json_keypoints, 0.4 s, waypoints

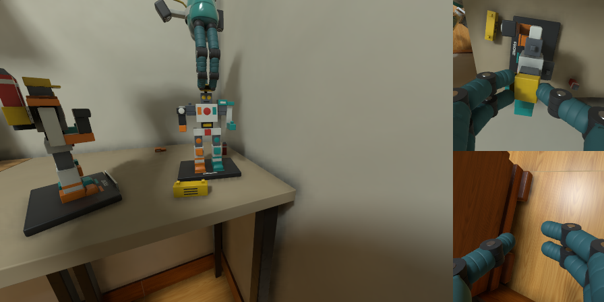R -127 -243 275, -62 -1 -78, 52 74 -42, 25, tips 0 -22 145, 12 21 147, -12 21 147. L 507 168 982, -5 -3 -100, 83 55 -6, 20, tips 0 15 143, 12 -21 148, -12 -21 148. Base. Head 16 17. Camera 183 26 938, 92 27 -29, 28 -96 0
{"right": {"points": [-52.1, -241.9, 368.8, -138.8, -259.7, 284.7, -115.3, -225.9, 265.5], "thumb": [0.0, -22.0, 145.5], "index": [11.5, 20.5, 146.6], "middle": [-11.5, 20.5, 146.5]}, "left": {"points": [512.9, 171.7, 1102.2, 523.3, 179.0, 981.2, 490.5, 157.1, 983.5], "thumb": [0.0, 15.4, 142.7], "index": [11.5, -21.2, 147.9], "middle": [-11.5, -21.2, 148.0]}, "base": [0.0, 0.0, 0.000], "head": [0.283, 0.299]}

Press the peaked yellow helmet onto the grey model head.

{"right": {"points": [-52.2, -242.2, 368.6, -139.0, -260.1, 284.5, -115.3, -226.2, 265.3], "thumb": [0.0, -21.4, 145.9], "index": [11.5, 20.6, 147.0], "middle": [-11.5, 20.6, 147.0]}, "left": {"points": [513.1, 171.4, 1096.0, 516.9, 174.6, 975.5, 496.8, 161.2, 977.0], "thumb": [0.0, -7.9, 131.5], "index": [11.5, 6.8, 135.7], "middle": [-11.5, 6.9, 135.8]}, "base": [0.1, 0.0, 0.000], "head": [0.269, 0.309]}
